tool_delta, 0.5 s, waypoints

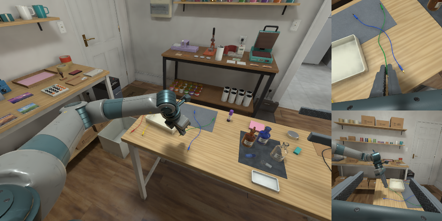R 413 288 309, -87 7 49, 49 7 87, 128. L 81 534 507, 31 90 29, 68 0 -73, 7. Camera 627, 0 62 79, 100 0 0

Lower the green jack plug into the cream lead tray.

R500500500 L667493361503504503494
